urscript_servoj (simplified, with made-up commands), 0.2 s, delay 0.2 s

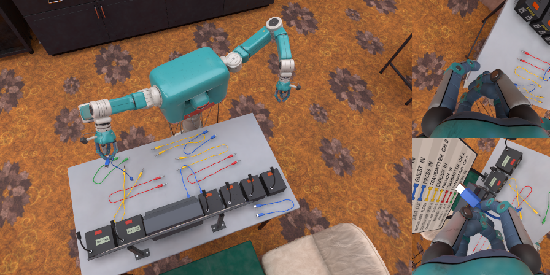R joints -37 112 89 88 -93 108 35, 345 -574 561, 56 -31 -77, -68 37 -64, 0, tips 0 16 97, 8 0 122, 0 -16 74, -6 0 120. L joints 82 118 -72 129 -71 63 6, 361 415 292, 38 -17 -91, 82 -38 42, 0, tips 0 -16 97, 12 0 123, 0 15 74, -12 0 123. Torso joints 498. Base. Camera 960 -478 1659, -39 25 -88, 51 86 1
right: servoj([-0.6438, 1.9621, 1.5595, 1.5320, -1.6255, 1.8835, 0.6096])
right: rq_move(255)
right: set_thumb([0.000, 0.016, 0.097])
right: set_index([0.008, 0.000, 0.122])
right: set_middle([0.000, -0.016, 0.074])
right: set_ring([-0.006, 0.000, 0.120])
left: servoj([1.4241, 2.0526, -1.2513, 2.2507, -1.2312, 1.1026, 0.1022])
left: rq_move(255)
left: set_thumb([0.000, -0.016, 0.097])
left: set_index([0.012, 0.000, 0.123])
left: set_middle([0.000, 0.015, 0.074])
left: set_ring([-0.012, 0.000, 0.123])
set_torso([0.498])
set_base([0.000, 0.000, 0.0000])

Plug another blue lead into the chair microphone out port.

right: servoj([-0.3877, 1.9624, 1.2937, 1.5363, -1.6014, 1.8745, 0.6113])
right: set_thumb([0.000, 0.023, 0.085])
right: set_index([-0.006, 0.000, 0.114])
right: set_middle([0.000, -0.017, 0.079])
right: set_ring([0.007, 0.000, 0.112])
left: servoj([1.4228, 2.0528, -1.2526, 2.2515, -1.2326, 1.1003, 0.1021])
left: set_thumb([0.000, -0.024, 0.084])
left: set_middle([0.000, 0.017, 0.078])
set_base([0.000, 0.000, -0.0001])
